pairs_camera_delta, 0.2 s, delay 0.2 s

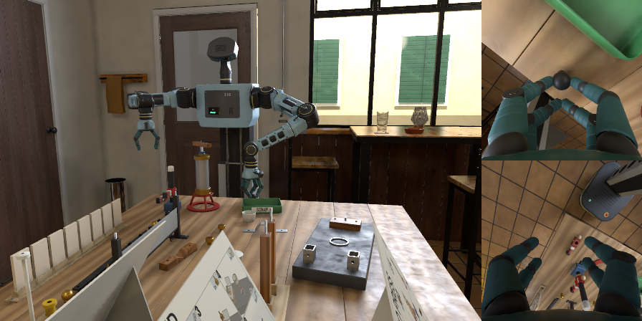R -461 -69 1846, 1 98 18, 96 -6 27, 66, tips 19 -41 131, 19 41 131, -19 41 131, -19 -41 131. L 50 163 1783, 1 98 18, -84 11 -53, 20, tips 18 18 130, 19 -18 130, -19 -6 126, -19 6 126. Base. Camera 514, -1 -98 -18

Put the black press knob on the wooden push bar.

R: position x=+0 y=+0 z=+0 grip=+1 index index_x=+0 index_y=+0 index_z=+0 middle middle_x=+0 middle_y=+0 middle_z=+0 ring ring_x=+0 ring_y=+0 ring_z=+0 | L: position x=+0 y=-51 z=-10 rotation rx=+0.0 ry=-3.6 rz=-0.7 grip=-15 thumb thumb_x=+0 thumb_y=-14 thumb_z=-5 index index_x=+0 index_y=+23 index_z=-9 middle middle_x=+0 middle_y=+8 middle_z=-4 ring ring_x=+0 ring_y=-9 ring_z=-5 | base forward=+0 left=+0 turn_left=+0.0
